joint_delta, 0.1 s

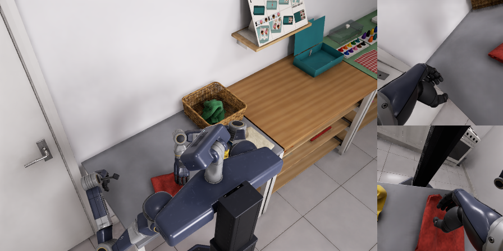R joints 35 70 -87 101 103 -94 -80, 323 -81 891, 6 -8 -99, -84 53 -9, 25, tips 15 28 123, 21 67 124, 4 69 125, -13 72 122, -28 74 109. L joints 63 51 -60 97 63 -83 -9, 505 267 922, -4 -10 -99, -90 44 0, 34, tips 15 -23 125, 21 -71 125, 4 -71 125, -12 -72 122, -28 -73 109. Torso joints 551. Base. Camera -525 524 2389, 55 -41 -73, -60 -80 0

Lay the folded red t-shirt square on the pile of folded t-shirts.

R529495508507499518560503t500495501i500504501m500502500r500500500l500500500 L498497496511493500507501t500500500i500500500m500500500r500500500l500500500 B500500500
